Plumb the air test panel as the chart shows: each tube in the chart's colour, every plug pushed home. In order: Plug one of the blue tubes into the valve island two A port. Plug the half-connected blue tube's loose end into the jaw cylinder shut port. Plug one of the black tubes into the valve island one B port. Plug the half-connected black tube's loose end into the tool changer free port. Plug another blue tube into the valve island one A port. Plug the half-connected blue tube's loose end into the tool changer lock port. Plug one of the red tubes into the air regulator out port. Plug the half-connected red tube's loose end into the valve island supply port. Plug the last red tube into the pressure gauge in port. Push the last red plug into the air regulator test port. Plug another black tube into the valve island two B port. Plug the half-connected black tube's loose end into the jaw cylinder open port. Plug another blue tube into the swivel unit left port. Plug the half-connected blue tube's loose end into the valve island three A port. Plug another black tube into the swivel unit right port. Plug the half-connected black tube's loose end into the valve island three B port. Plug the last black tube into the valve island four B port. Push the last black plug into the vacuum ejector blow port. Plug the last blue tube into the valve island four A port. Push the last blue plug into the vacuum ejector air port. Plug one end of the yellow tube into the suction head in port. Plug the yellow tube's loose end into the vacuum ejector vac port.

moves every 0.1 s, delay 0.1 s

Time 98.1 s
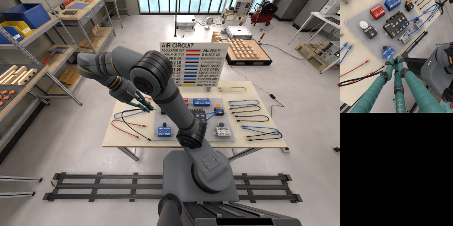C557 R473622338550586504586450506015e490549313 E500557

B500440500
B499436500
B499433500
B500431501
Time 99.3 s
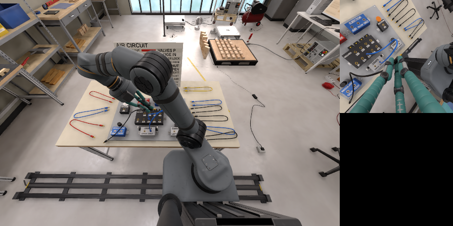C557 R473622338550587504586450506015e492549313 E500557

B500446500
B499451500
B499457500
B500463500
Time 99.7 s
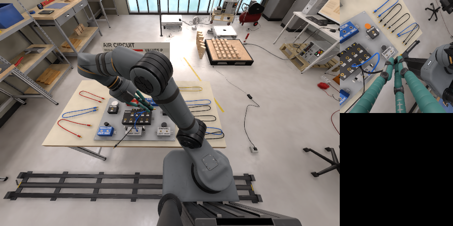C557 R473623338550587503586450506015e489549312 E500557

B500470500
B500477500
B500484500
B499492501
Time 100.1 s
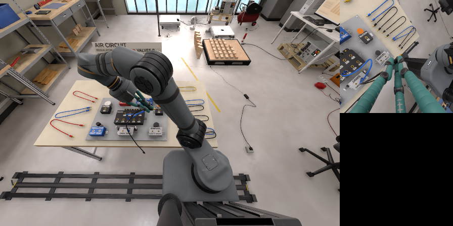C557 R473622338550587504586450506015e490549313 E500557

hold
hold
hold
hold
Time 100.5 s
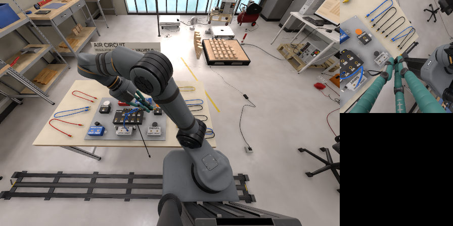C557 R473622338550586504586450506015e490549313 E500557

hold
hold
hold
hold
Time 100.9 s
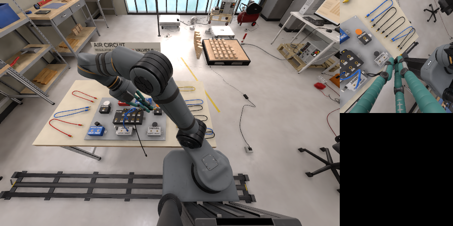C557 R473622338550586504586450506015e489549313 E500557

hold
hold
hold
R497500502500501502500
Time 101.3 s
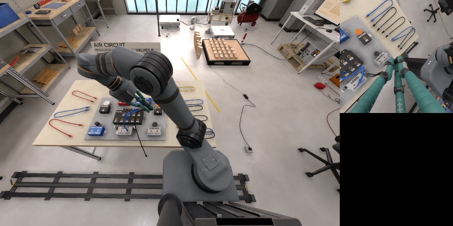C557 R473622338550586504586450506015e489549313 E500557

R494500504501501505500
R490500508501503509500
R486500512501504512500
R481500515502505515500
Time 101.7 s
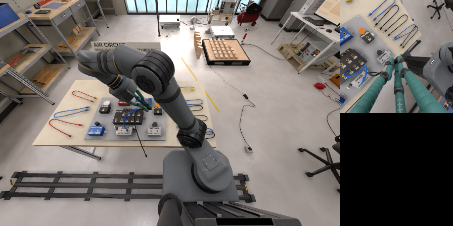C557 R469623340542591503591458502015e492548315 E500557

R478500516503505518500
R477500516502505519500
R477500517502506519500
R474500518502506518500
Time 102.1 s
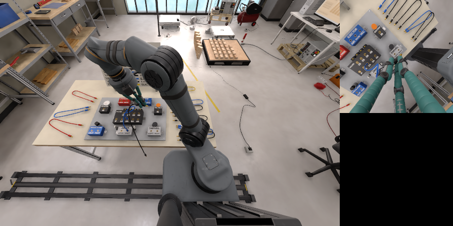C557 R460623347519598503598481494015e498547317 E500557

R471500519503505518500
R466501520503505517500
R462501520502504516500
R459501522502504515500
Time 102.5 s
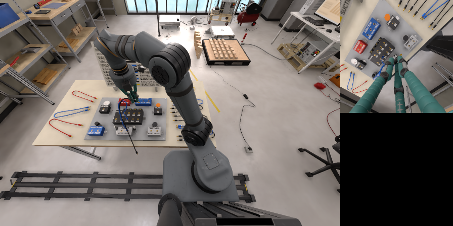C557 R449623354498600505599503487015e500547319 E500557

R457501523502504515500
R456500523502504515500
R455500523503504515500
R455501523503504515500
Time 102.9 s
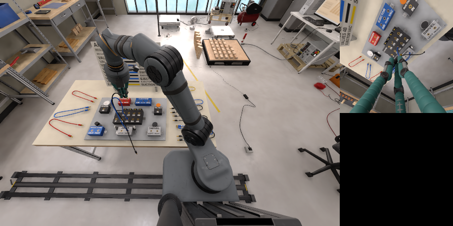C557 R431624363478597508595523481015e496551324 E500557

R456502522503504515500
R461506520502504514500
R467512518502503512500
R476521513502502509500
